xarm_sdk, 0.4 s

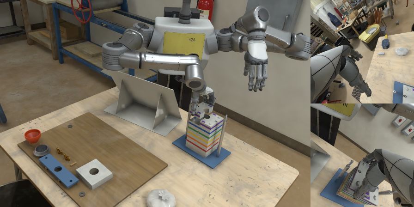R 454 65 225, -2 -1 -100, -71 71 1, 101, tips 9 -9 133, 25 110 136, 7 107 136, -11 108 132. L 621 195 463, 0 0 -100, -100 0 0, 104, tips 9 10 133, 25 -112 135, 6 -113 135, -11 -113 131. Base. Camera 1613 -204 953, -85 4 -52, 2 100 6
right.set_servo_cartesian([453.9, 65.3, 225.0, 179.5, -1.0, -134.9])
right.set_gripper_position(831)
right.move_thumb(8.9, -9.3, 132.9)
right.move_index(25.2, 109.6, 135.7)
right.move_middle(6.7, 107.1, 135.7)
right.move_ring(-10.9, 107.6, 131.9)
left.set_servo_cartesian([620.9, 194.8, 463.1, 179.9, 0.0, -90.0])
left.set_gripper_position(850)
left.move_thumb(8.8, 10.0, 133.1)
left.move_index(24.9, -112.5, 134.8)
left.move_middle(6.5, -112.6, 135.3)
left.move_ring(-11.3, -113.3, 131.3)
base.move(0.0, 0.0, 0.0)

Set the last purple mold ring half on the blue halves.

right.set_servo_cartesian([454.0, 65.4, 203.5, 179.5, -1.0, -135.0])
right.set_gripper_position(709)
right.move_thumb(5.9, 11.8, 135.9)
right.move_index(24.5, 101.6, 137.9)
right.move_middle(6.4, 98.0, 136.1)
right.move_ring(-10.9, 104.6, 131.9)
left.set_servo_cartesian([621.0, 194.8, 463.0, 179.9, 0.1, -90.0])
